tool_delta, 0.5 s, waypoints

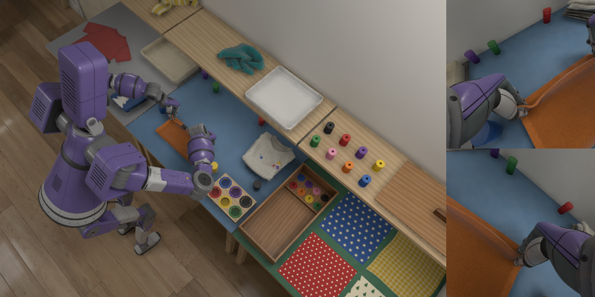R -78 1598 860, -18 96 -20, 64 28 72, 0, tips 15 37 126, 21 50 126, 5 51 126, -13 47 122. L -248 1598 1034, -8 95 -31, -77 -26 -59, 0, tips 16 -38 125, 23 -50 126, 4 -51 126, -13 -47 122. Base. Camera 2353, 1 88 47, 100 -1 0

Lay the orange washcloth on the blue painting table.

R502506503500500500500t502523492i499488495m500494497 L499499503500500500500t500480493i497512495m501506497r500499500 B500500500
